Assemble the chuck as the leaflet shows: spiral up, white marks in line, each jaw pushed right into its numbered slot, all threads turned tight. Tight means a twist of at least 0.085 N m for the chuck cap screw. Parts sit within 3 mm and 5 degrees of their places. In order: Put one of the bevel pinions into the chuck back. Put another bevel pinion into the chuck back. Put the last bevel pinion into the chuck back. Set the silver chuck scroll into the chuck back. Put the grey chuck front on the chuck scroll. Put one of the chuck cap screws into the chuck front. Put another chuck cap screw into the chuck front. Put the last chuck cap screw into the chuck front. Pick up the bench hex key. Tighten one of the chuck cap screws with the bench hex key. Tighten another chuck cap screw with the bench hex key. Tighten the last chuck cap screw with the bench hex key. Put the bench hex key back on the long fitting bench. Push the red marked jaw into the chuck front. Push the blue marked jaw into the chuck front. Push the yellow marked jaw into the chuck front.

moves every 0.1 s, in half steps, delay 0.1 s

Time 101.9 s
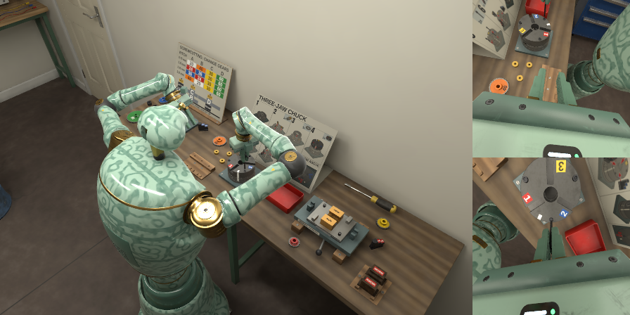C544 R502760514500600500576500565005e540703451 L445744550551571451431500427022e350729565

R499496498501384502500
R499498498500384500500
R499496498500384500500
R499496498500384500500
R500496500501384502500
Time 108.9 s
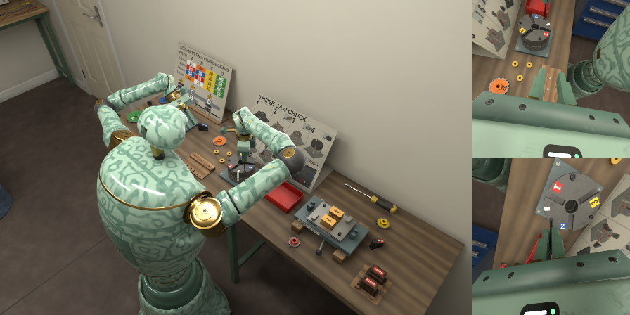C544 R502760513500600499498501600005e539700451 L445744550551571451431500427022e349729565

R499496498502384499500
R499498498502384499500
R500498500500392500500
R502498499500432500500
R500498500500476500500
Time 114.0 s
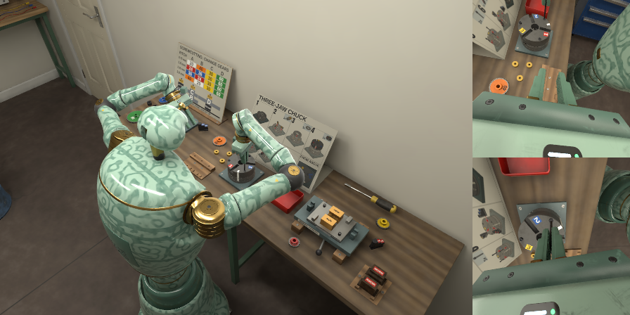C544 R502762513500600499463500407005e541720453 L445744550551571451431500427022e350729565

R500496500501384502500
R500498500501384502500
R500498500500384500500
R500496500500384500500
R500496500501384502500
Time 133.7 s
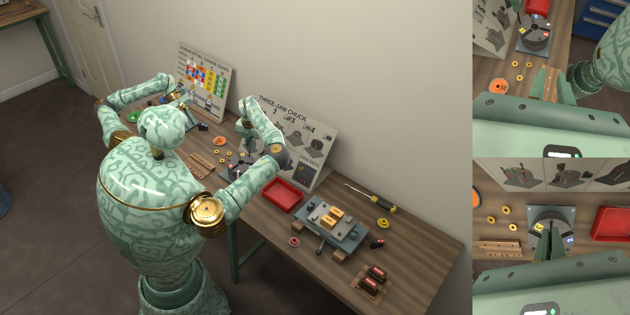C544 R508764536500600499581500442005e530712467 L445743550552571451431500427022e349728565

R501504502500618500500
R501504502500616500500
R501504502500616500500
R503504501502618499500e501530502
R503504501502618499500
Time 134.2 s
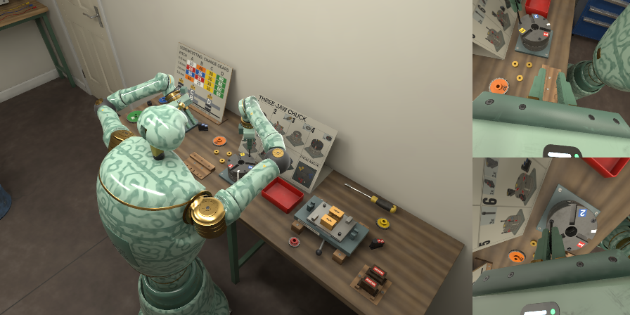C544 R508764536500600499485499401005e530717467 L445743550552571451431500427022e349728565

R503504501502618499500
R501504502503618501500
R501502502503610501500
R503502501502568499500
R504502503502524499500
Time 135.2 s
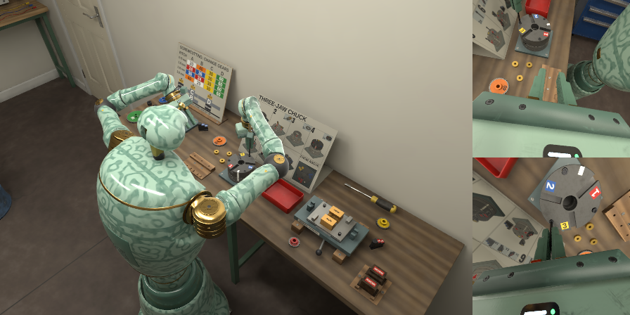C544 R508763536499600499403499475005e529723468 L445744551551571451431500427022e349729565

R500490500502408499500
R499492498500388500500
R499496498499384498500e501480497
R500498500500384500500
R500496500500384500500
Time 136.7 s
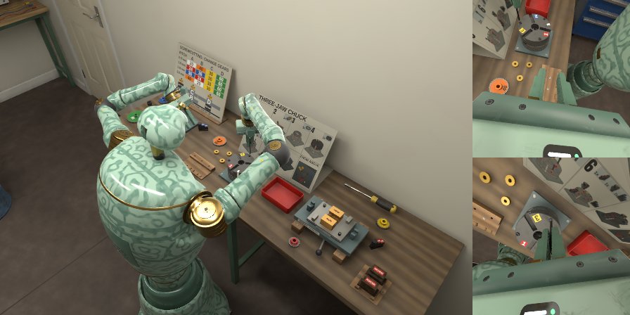C544 R508761536500600500598500520005e529707467 L445744550551571451431500427022e349728565

R502496499500384500500
R499498498500384500500
R499498498500384500500
R500496500500382500500
R500496500500382500500
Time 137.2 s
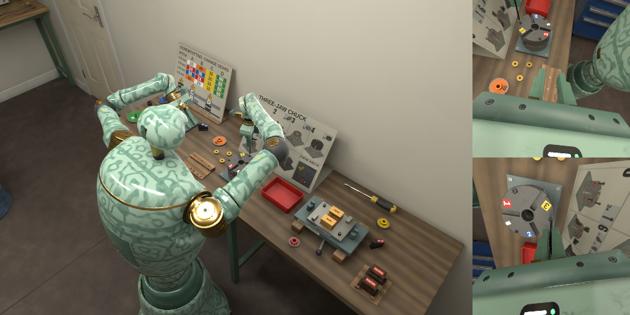C544 R508760537500600500525500597005e528703466 L445744550551571451431500427022e349728565

R499496498501384502500e501496497
R499498498501384502500
R500498500500394500500
R500498500502434499500
R499498498500476500500
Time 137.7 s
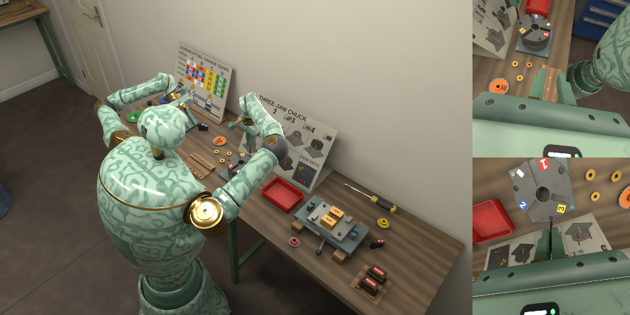C544 R508759537500600500428500570005e527701466 L445744551551571451431500427022e349729565

hold
hold
R499508498
R496518497
R499518498
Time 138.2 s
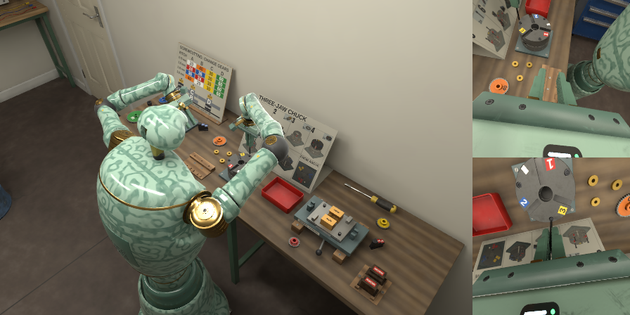C544 R508761536500600500427500568005e527701466 L445744550552571451431500427022e349729565

R499514498
R499510498
R499512498
R499514498
R499514498498508501500
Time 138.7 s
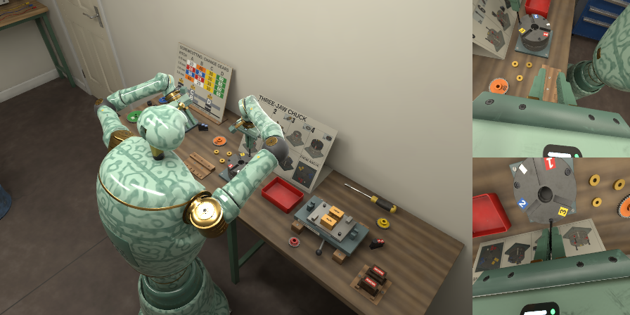C544 R508763536500600500427500568005e528703466 L444743550552571452431500427022e349728565

R499512498498548501500
R499512498498592501500
R499510498498614501500
R499510498500618500500
R500510500500618500500e507526501
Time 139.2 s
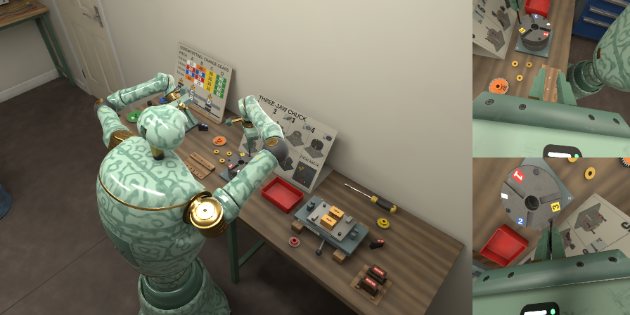C544 R508763537501600500498500600005e528704467 L445744550552571451431500427022e349729565

R502510499498618501500e505524502
R502510499499618503500e506520499
R502510499500618500500
R500512500500618500500
R500512500500618500500
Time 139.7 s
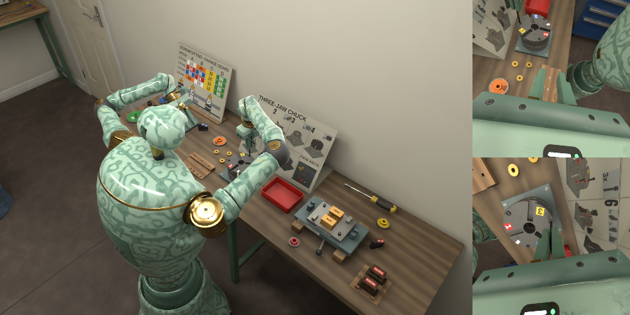C544 R508763536500600500589500547005e529708467 L444743550552571452431500427022e349729565

R500512500500618500500
R500512500500618500500
R501512502500618500500
R503512501501618502500e505532502
R503512501501616502500
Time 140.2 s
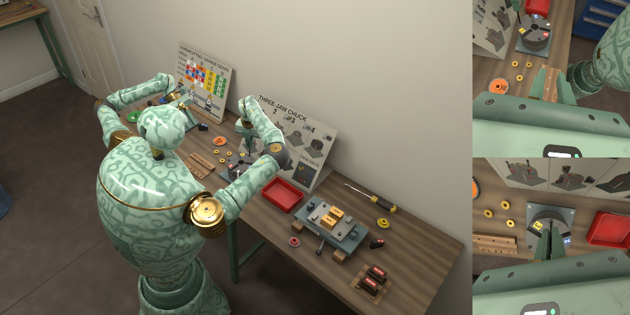C544 R508763536500600499587499451005e529710467 L444743550552571452431500427022e349729565

R500512500500618500500
R500512500500618500500
R500512500502618499500
R501510502500618500500
R502504499500618500500
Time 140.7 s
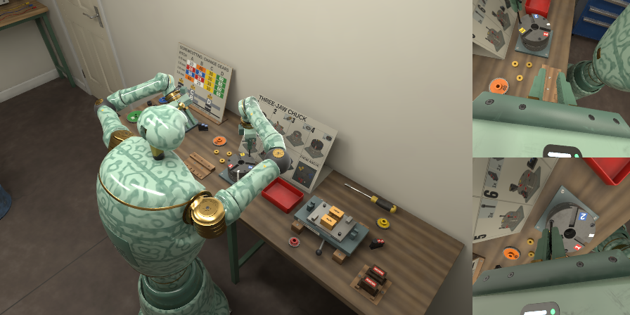C544 R508764536500600500495500400005e530717467 L445744550552571451431500427022e349729565

R502502499500616500500e499530503
R502502499500616500500
R500502500500618500500
R500502500502610499500
R503502501503570501500
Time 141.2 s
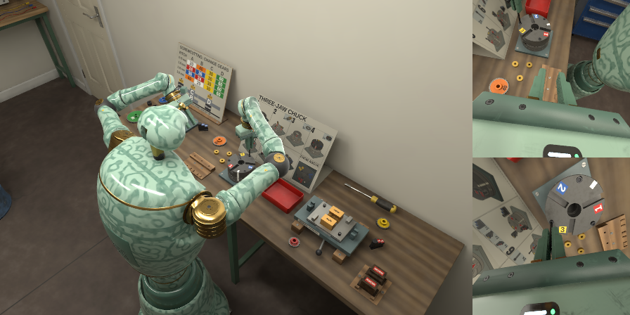C544 R507764536500600499405500467005e529724468 L445743550552571451431500427022e350729565

R503502501
hold
hold
R501494502
R501488502502492499500
R501486502502452499500
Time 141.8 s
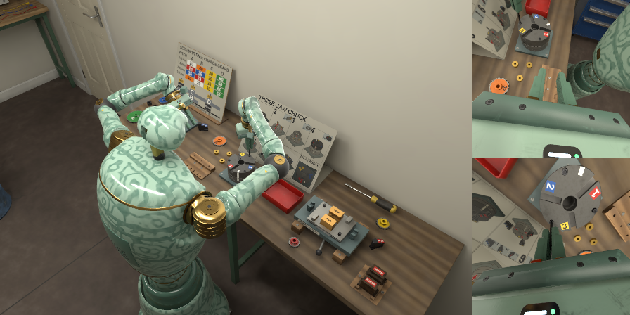C544 R508763536499600500403499475005e529724468 L445744550551571451431500427022e350729565

R499490498502408499500
R501494497499388498500
R501496497499384498500
R500496500500384500500
R500496500500384500500e499484498
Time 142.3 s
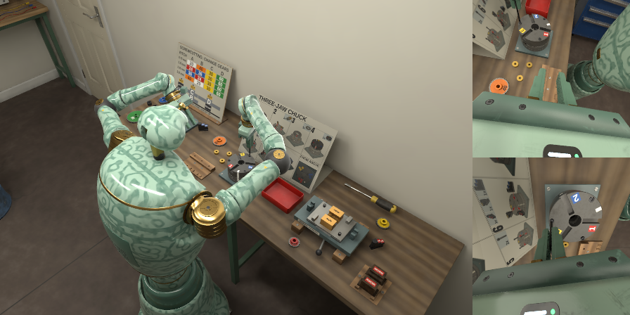C544 R508762536500600500469500405005e530717467 L445743550552571451431500427022e350729565

R500498500500384500500
R500498500500384500500
R499498498500384500500
R500496500500384500500
R500496500500384500500
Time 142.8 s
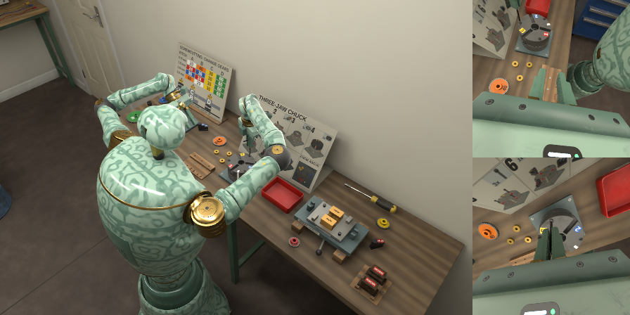C544 R508761536500600500571500429005e529711467 L445744550551571451431500427022e349728565

R498496501500384500500
R499498498500384500500
R499498498501384502500
R499498498501384502500e501492497
R500496500502384499500
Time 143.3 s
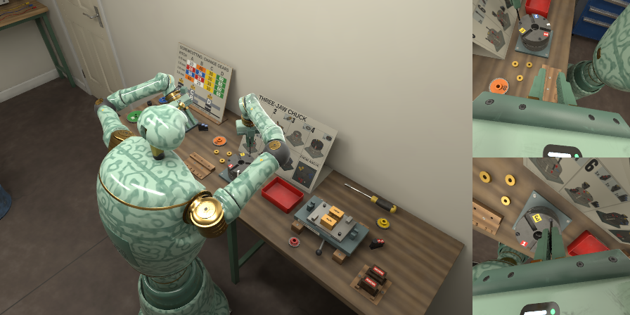C544 R508761536500600500595500531005e529707467 L445744550551571451431500427022e349729565

R500496500502384499500
R499496498500384500500
R499496498500384500500
R499498498500384500500
R500498500500384500500
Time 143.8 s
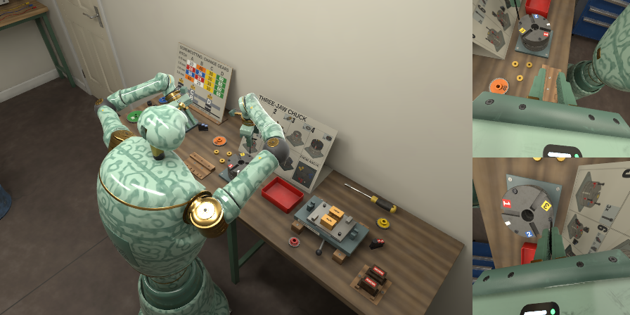C544 R508760537500600500525500597005e528704466 L445743550551571451431500427022e350729565

R499496498500384500500
R499496498500384500500
R499498498500392500500
R500498500500432500500
R502498499500476500500
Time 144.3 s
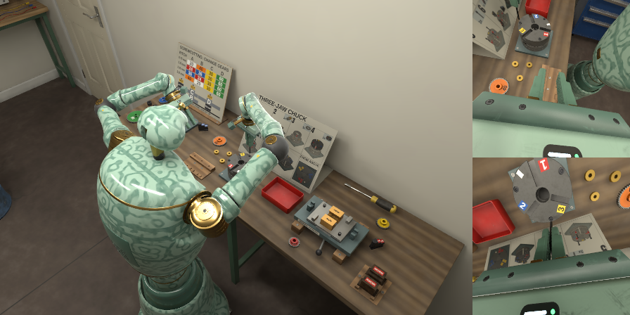C544 R508759537500600500428500569005e527700466 L445744550551571451431500427022e349729565

hold
R499500498
hold
R496510497
R496518497
R499518498e505518502
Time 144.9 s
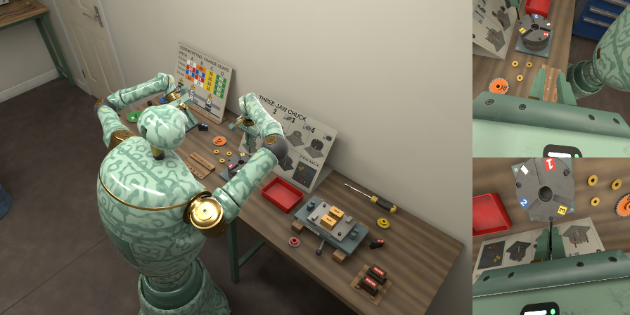C544 R508760536500600500427500568005e527701466 L445744550551571451431500427022e349729565

R501512497
R499510498
R500510500
hold
R502506499500508500500
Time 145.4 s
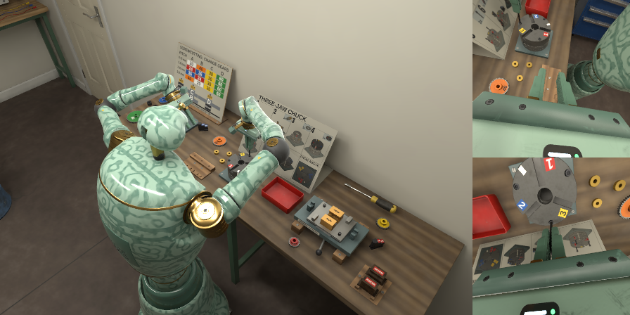C544 R507764536500600500427500569005e528704466 L445743550552571452431500427022e350729565

R500504500500548500500
R500504500500592500500
R500504500500614500500
R500504500500618500500
R501504502500618500500
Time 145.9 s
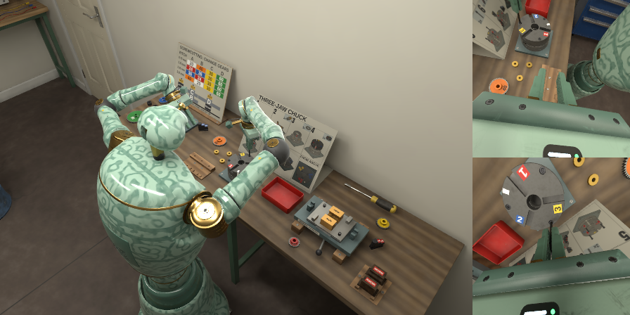C544 R507764536500600500476500597005e528705466 L445744550551571451431500427022e350729565

R501504502500618500500
R503504501500618500500e504520503
R503504501500618500500
R503504501500618500500
R502504499500618500500
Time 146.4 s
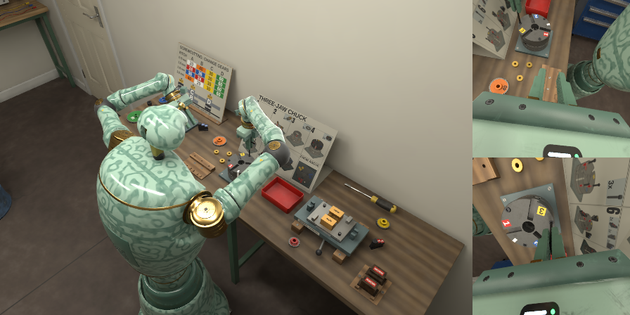C544 R507764536500600500576500565005e529708467 L445743550552571452431500427022e349728565

R502504499499616498500
R502504499499616498500
R502504499500618500500e504524500
R502504499500618500500
R502504499500618500500
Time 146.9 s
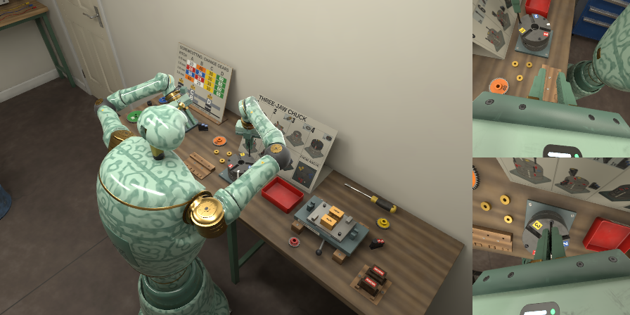C544 R508764536499600500587500451005e530713467 L445744550552571451431500427022e349729565

R502504499499618498500
R502504499499618498500
R502504499500618500500
R501504497500618500500e501530502
R501502497500618500500
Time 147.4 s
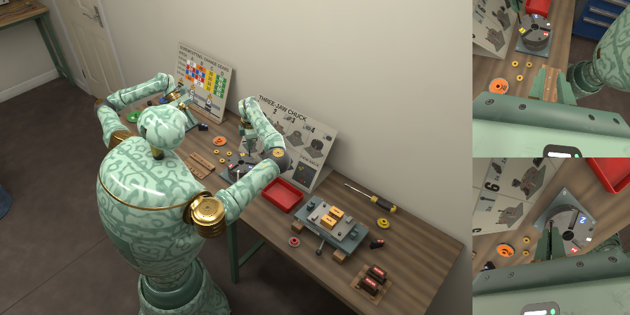C544 R508764536500600500495500400005e530719467 L445743550552571451431500427022e349729565

R499502498500618500500
R499502498500618500500
R500502500501616502500
R500502500501610502500
R500502500500568500500
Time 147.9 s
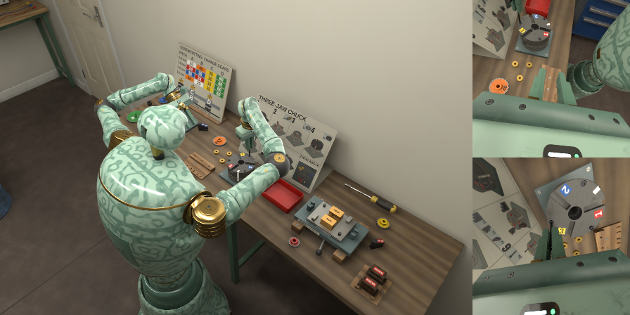C544 R507764536500600500409500458005e530724468 L445743550552571451431500427022e350729565

R500502500502526499500
hold
hold
R503494501
R503488501500492500500
